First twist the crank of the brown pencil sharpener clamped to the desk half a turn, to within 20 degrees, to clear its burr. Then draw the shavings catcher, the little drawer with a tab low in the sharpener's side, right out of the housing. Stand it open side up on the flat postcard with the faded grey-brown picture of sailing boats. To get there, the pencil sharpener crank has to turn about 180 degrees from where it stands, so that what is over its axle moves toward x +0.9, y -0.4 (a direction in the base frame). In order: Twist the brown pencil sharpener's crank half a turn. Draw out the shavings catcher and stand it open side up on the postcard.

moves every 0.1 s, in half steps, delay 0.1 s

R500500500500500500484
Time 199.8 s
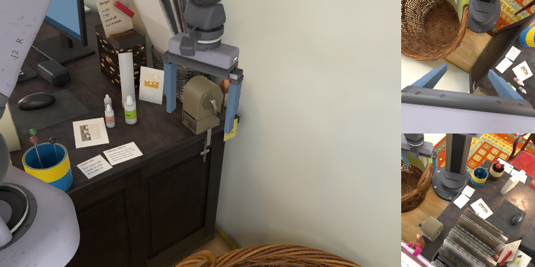C538 R506619413500600500412500548128e460515362

R503504507
R509510515500498500469
R515518528504490498500
R521522542509478494484
R522524544511470493500
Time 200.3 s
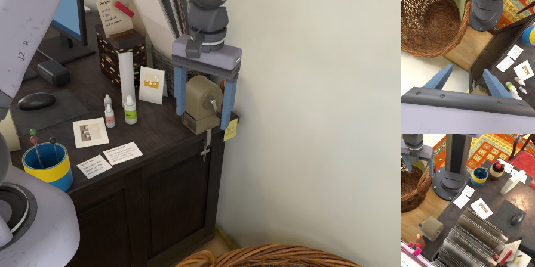C538 R509623418502600502408501540079e462518365

R523524545511468493484
R525524544513466491500
R522524544514464492486
R520524543514466492500
R522522544514466492500
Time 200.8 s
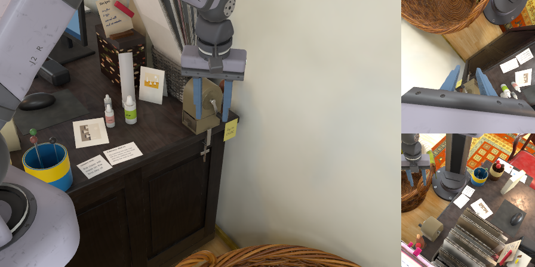C538 R515630431506599515400504509050e466523370

R522522544514466492500
R520522543513466491500
R520524543514464490500
R518524542514464492500
R516526543514466492500
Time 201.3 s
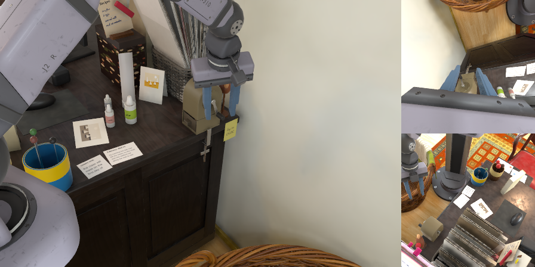C538 R521636442505595529404512476050e472529374

R515526545514466492500
R511526542513464491500
R512528541513466491500
R509532541514468492500
R506534544514468492500
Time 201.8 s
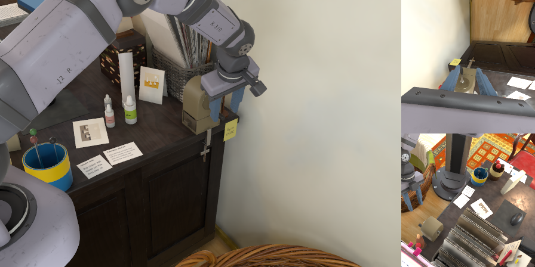C538 R524644454500591541417523449050e478540378

R503532540509476494500
R501526529505488496500
R499516516
hold
hold
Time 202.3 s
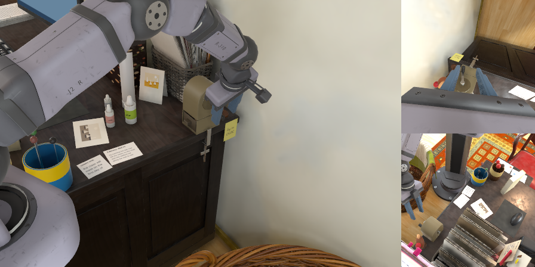C538 R524650461498589545424528441050e480547381

hold
R502500501500500500488
R501506506
R500514514503500499500
R502526527508500491500
R504536535512500484500
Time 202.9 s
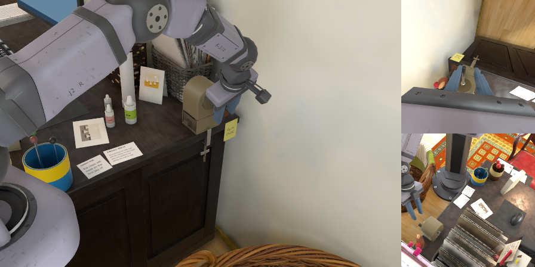C538 R525652463499588547425530442038e480550383

R504540538513500482500
R508540536513500482500
R510534530510502488500
R505528522506502494500
R504520517
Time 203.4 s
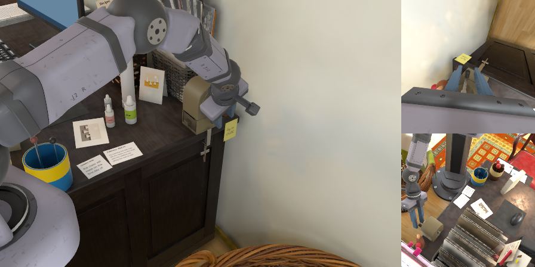C538 R526662472511582556429546446038e479557387

R503516511501500498500
R500508507
hold
hold
R500500500500500500472
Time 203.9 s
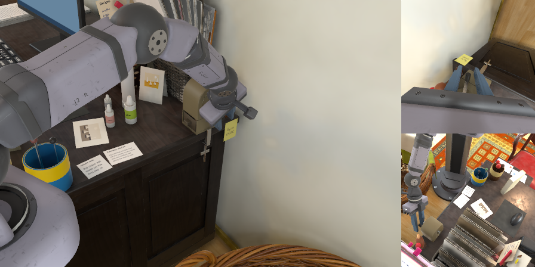C538 R527665474512582556430547446038e479560388

hold
hold
hold
R498500499
R494502494499500502495
R488504490498500503504
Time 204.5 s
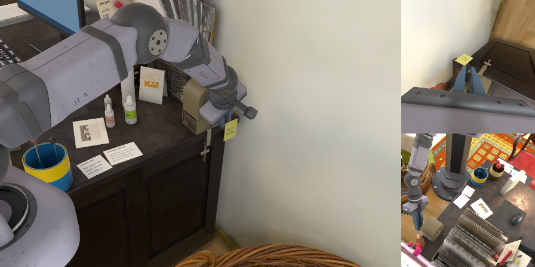C538 R527665474512582556430547446015e479560388

R477504481493500507500
R467504474490500512500
R460496470488500516500
R456486465487498518500
R458476469486500519500
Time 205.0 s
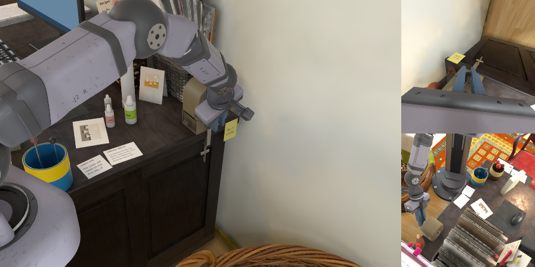C538 R519665468502587549426534443015e478556387

R463468472486500519500
R470460476489500514500
R477454481494500510500
R484450488
R493450493
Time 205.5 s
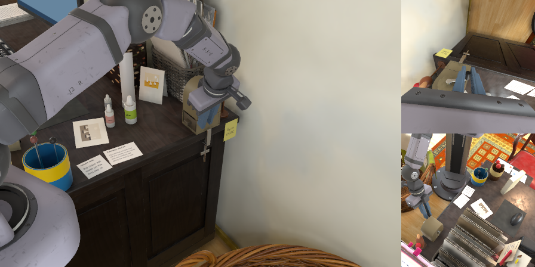C538 R511656462490591539422517440015e477548385

R498446499
R505446503
R511452509
R518452513
R524456518
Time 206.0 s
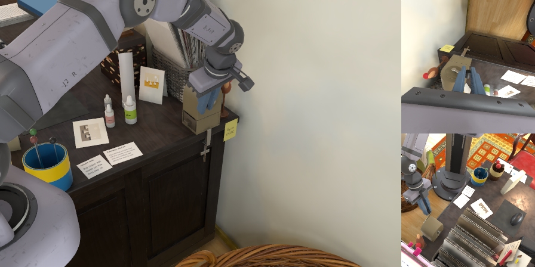C538 R512643463489591539422516440015e475544383

R526464519
R524472518
R516484512
R508488505
hold
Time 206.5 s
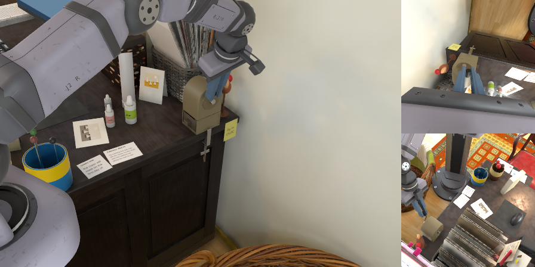C538 R516637466489592539422516440015e477547384

hold
hold
R503492499503500499525
R502496501
hold
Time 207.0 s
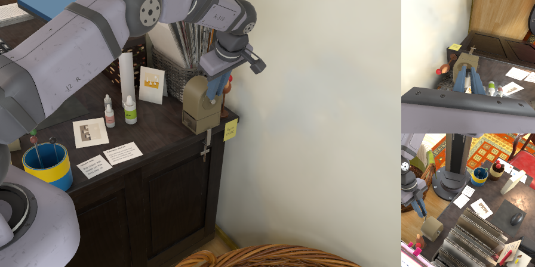C538 R517636467490591540422517440035e477547384

hold
R498504499500500500504
R500494496
R503484492
R503474483497492498500
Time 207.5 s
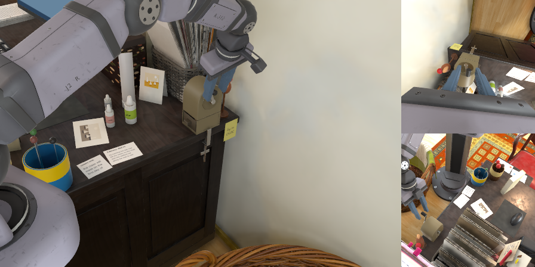C538 R518635466490591540422518440044e477546383

R500464474495480492500
R493466470494470487500
R480480468494466487500
R470498472494464487500
R464512478492466486500
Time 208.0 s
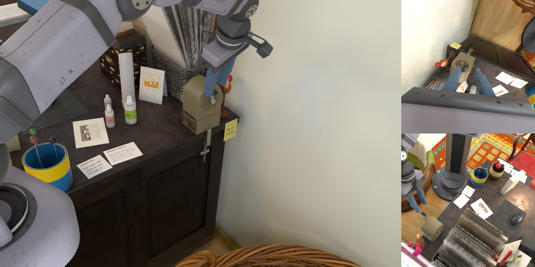C538 R515628459490594534440521423044e474538380

R464522482492466486500
R464526487494464487500
R466528490494466487500
R467528493492466486500
R468530499492466486500
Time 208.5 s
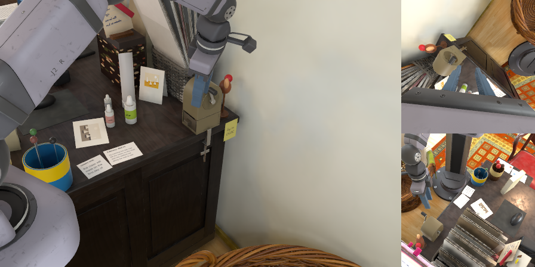C538 R505634455493597525472522407044e468535382

R467532503494466487500
R471532508494466487500
R474530512494466487500
R475530517494466487500
R477530521495464485500
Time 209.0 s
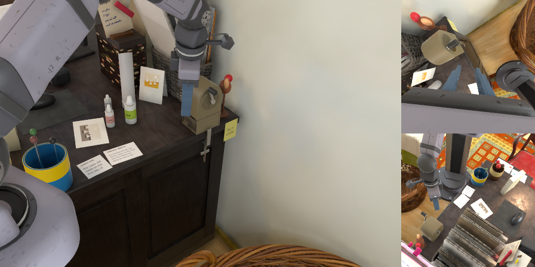C538 R497643457498598517506517402044e464538387

R481530526495464485500
R483530527492466486500
R485532528492466486500
R489534526495466485500
R495536523497466486500
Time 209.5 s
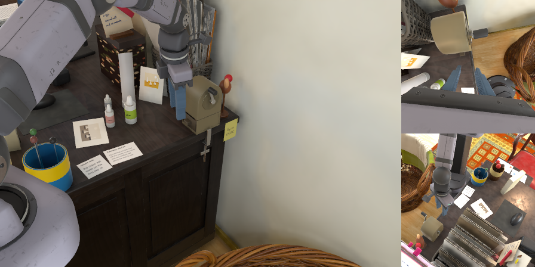C538 R492652464507599512541508409044e459547394

R501538522496468488500
R504536519495474490500
R506528513497486493500
R504518505499494497500
R503506502
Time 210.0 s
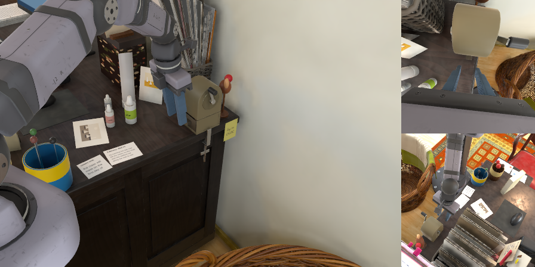C538 R493661469513599510561500420044e458556398

hold
R500500500
R500500500500500500494
R503502502
R506508506
